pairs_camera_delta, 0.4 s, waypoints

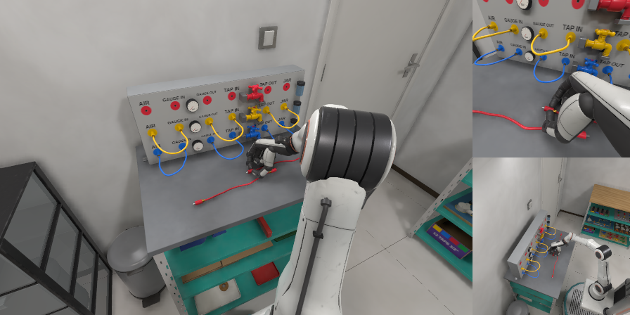R 59 58 872, -45 80 39, -40 -57 71, 0, tips 26 50 154, 26 77 156, 9 62 94, -14 58 84, -30 58 76. Base. Head -23 38. Camera 586, 0 -78 -62

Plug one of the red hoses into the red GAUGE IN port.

position x=+3 y=-27 z=-22 rotation rx=-1.3 ry=+4.6 rz=+4.8 thumb thumb_x=+0 thumb_y=+14 thumb_z=-6 index index_x=+2 index_y=-11 index_z=-6 middle middle_x=+0 middle_y=+2 middle_z=-5 ring ring_x=-1 ring_y=+1 ring_z=-4 little little_x=+0 little_y=+1 little_z=-3 | base forward=+0 left=+0 turn_left=+0.0
